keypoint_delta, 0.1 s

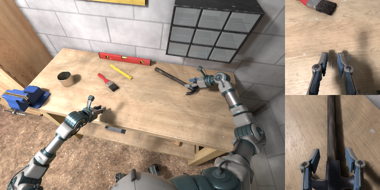R 326 714 609, -57 69 45, 62 0 78, 56. L -256 728 414, 28 68 68, 92 0 -38, 22. Base. Head -13 54. Camera 1640, 0 82 58, 100 0 0

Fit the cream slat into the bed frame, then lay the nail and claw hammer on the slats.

R497515500501500501502500501 L500508500 B500500500 E500500
